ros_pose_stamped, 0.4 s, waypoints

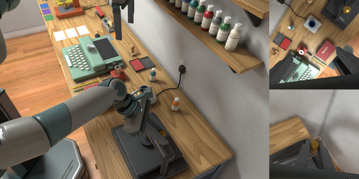R 804 20 289, 65 9 -75, 14 -99 0, 22. L 524 382 442, 0 0 -100, 0 -100 0, 128. Camera 837 -371 943, -23 64 -74, 94 34 0
right_pose: {position: {x: 0.8038, y: 0.0200, z: 0.2893}, orientation: {x: -0.934, y: -0.064, z: -0.352, w: 0.024}}
right_gripper: {position: 0.0217}
left_pose: {position: {x: 0.5235, y: 0.3818, z: 0.4419}, orientation: {x: 1.000, y: 0.000, z: -0.001, w: 0.001}}
left_gripper: {position: 0.1280}

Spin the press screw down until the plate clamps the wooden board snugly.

right_pose: {position: {x: 0.8025, y: 0.0192, z: 0.2910}, orientation: {x: -0.934, y: -0.064, z: -0.351, w: 0.024}}
right_gripper: {position: 0.0507}
left_pose: {position: {x: 0.5234, y: 0.3814, z: 0.4420}, orientation: {x: 1.000, y: 0.000, z: -0.001, w: 0.001}}
